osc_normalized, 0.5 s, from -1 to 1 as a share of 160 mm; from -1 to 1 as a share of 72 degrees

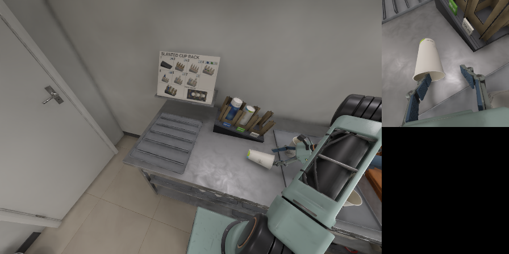R 503 -196 910, 15 58 -80, 97 -25 0, 88. Base. Head 17 47. Camera -4 158 1570, 65 20 -73, 29 -96 0

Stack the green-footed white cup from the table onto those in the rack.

[-0.149, -0.069, 0.310, -0.309, 0.079, -0.001, -0.28, 0.000, 0.000, 0.000, 0.000, 0.000]
